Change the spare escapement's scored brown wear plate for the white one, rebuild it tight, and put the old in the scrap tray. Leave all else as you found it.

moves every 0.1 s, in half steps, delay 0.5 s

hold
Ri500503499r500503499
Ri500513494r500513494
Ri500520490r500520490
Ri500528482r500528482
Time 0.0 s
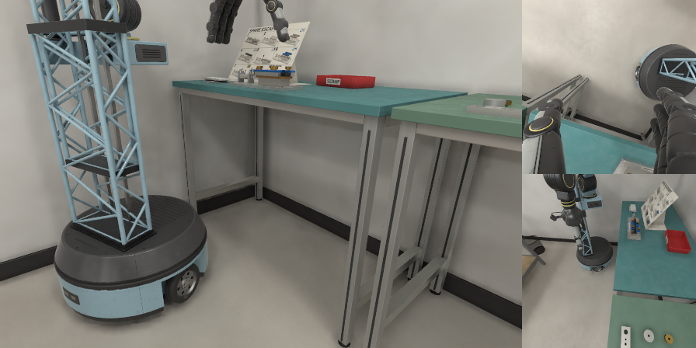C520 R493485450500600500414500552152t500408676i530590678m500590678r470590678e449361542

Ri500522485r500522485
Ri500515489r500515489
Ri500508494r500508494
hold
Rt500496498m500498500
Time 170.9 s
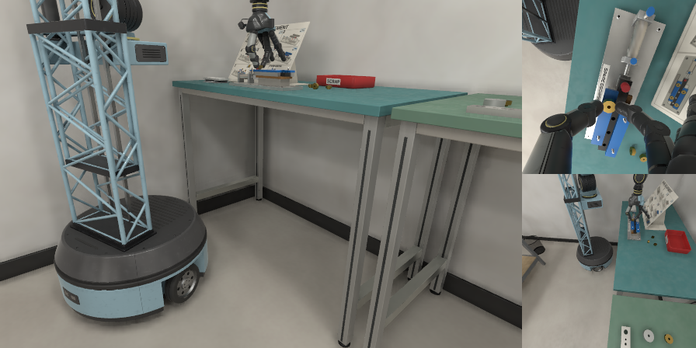C520 R500501573500600500548500588019t500479675i530626655m500521678r470626656e427347542

R500500500500398500500t500501501m500498500
R500500500500398500500
R498500502500398500500t500502501m500496500e510522444
R498500502500398500500t500503501m500494500
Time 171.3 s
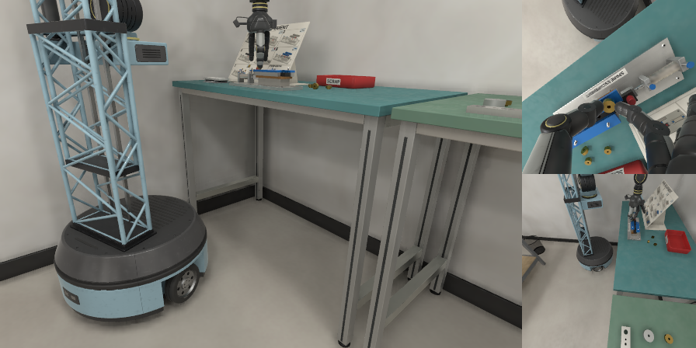C520 R500501573500600500487500599018t500479675i530626655m500520678r470626656e428349536

R500502500500416500500t500505500m500494499
R500502502500456500500t500507498m500493498
hold
R498502502500500500500
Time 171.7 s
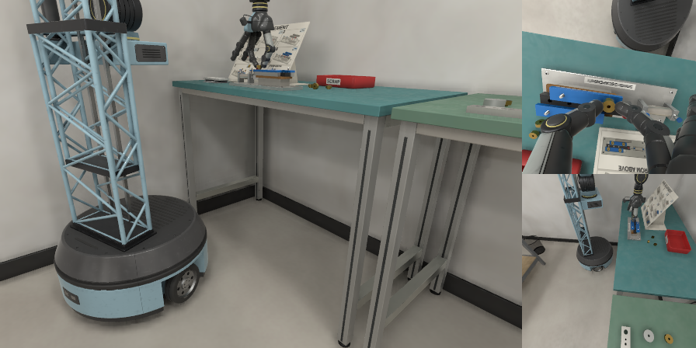C520 R500501573500600500423500564019t500478676i530626655m500520679r470626656e430352526

hold
Rt500501498m500499498
Rt500501499m500499499
Rt500501500m500499500
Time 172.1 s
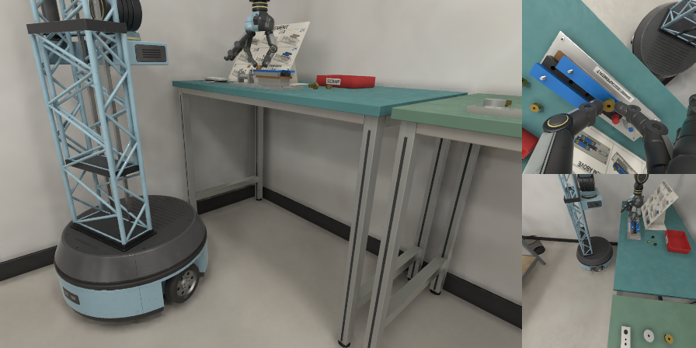C520 R500501573500600500402500521018t500478677i530626655m500519679r470626656e432356517

Rt500500501m500500501
Rm500501501
R500500500502506500500t500499500m500501500
R500498500502518500500m500502500
R500496500500542500500t500496499m500505499
R500496502500574500500t500493499i500499501m500506499r500499501
R500496500500596500500t500495499m500504499e488478548
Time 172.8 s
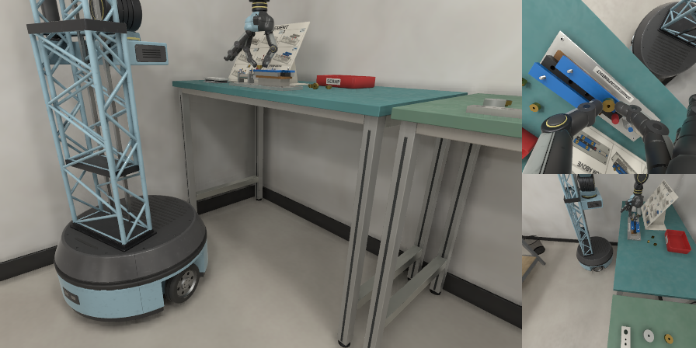C520 R499501573500600500402500521021t500477677i530626655m500520680r470626656e432356517

R500498498500602502500t500498499
R500500500500602502500i500499501
R500500502500602500500t500501500m500499500
R500498500500600500500t500501500
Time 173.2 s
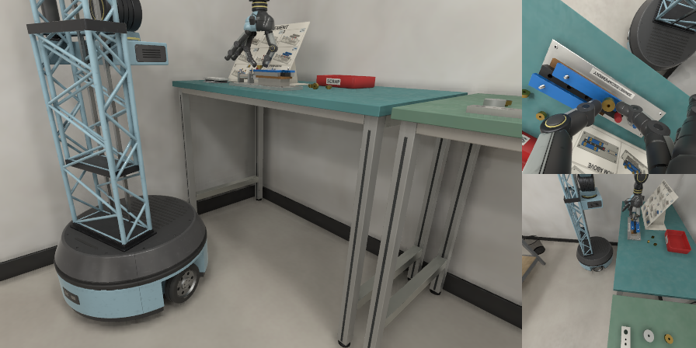C520 R499500573500600500409500541025t500475677i530626655m500523679r470626656e431355520

R500498498500600500500
R500500498500600500500e493490536
R500500500500600500500
R500500500500600500500
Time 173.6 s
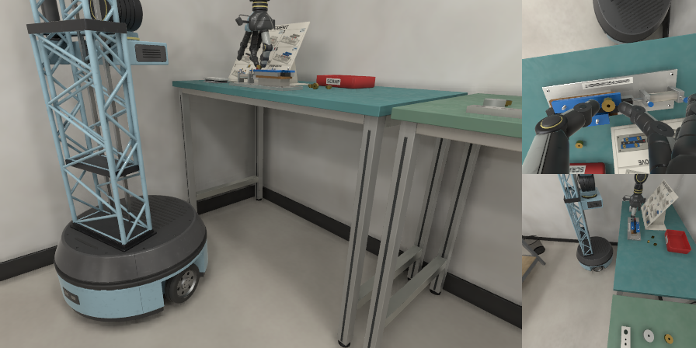C520 R500500573500600500461500592031t500472676i530625656m500526678r470625657e429350530

R500500502500598500500
R500500502500596500500
R500506500500596500500e501498526
R500514498500596500500
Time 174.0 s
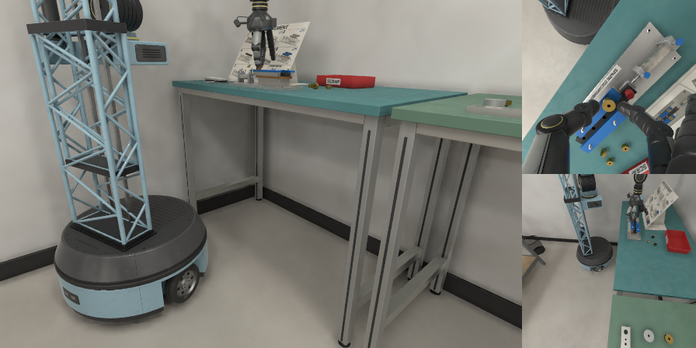C520 R499500573500600500541500591030t500472676i530625657m500525678r470625657e427347541

R500516500500572500500
R500508500500534500500
hold
hold
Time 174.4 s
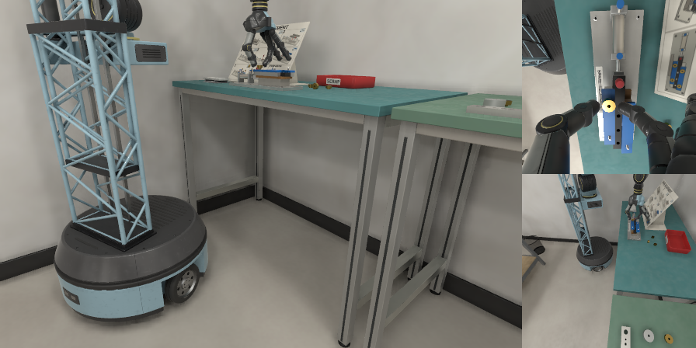C520 R500500573500600500587500550030t500472676i530625657m500525678r470625657e426346547

Rt500503500i500501499m500499500r500501499
Rt500507500m500493500
hold
hold
